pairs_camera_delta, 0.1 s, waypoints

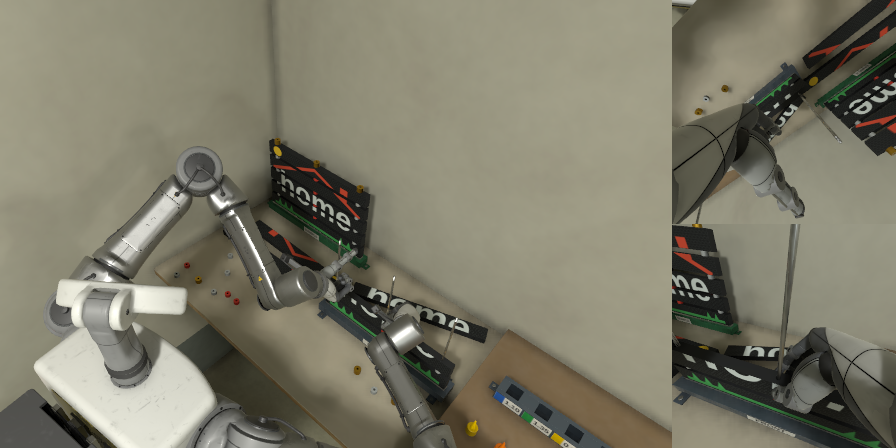R 150 282 1388, -39 42 82, 67 -49 56, 14, tips 16 34 134, 26 64 136, 8 64 136, -11 47 60. L 37 114 1279, 68 -48 56, 4 -73 -68, 72, tips 9 9 133, 16 -110 135, 7 -47 80, -11 -43 72. Base. Camera 1270, 4 -73 -68

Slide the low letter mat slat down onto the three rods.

R: position x=+0 y=+0 z=+0 rotation rx=-0.6 ry=+0.3 rz=-0.4 grip=-14 thumb thumb_x=+0 thumb_y=+6 thumb_z=-1 index index_x=-1 index_y=-3 index_z=-1 middle middle_x=-1 middle_y=-3 middle_z=-1 ring ring_x=+0 ring_y=+0 ring_z=+0 | L: position x=-6 y=+1 z=+6 rotation rx=+0.1 ry=+0.4 rz=-0.1 grip=-8 thumb thumb_x=+1 thumb_y=-8 thumb_z=+1 index index_x=+0 index_y=+5 index_z=+1 middle middle_x=+0 middle_y=+0 middle_z=+0 ring ring_x=+0 ring_y=+0 ring_z=-1 | base forward=+0 left=+0 turn_left=+0.0
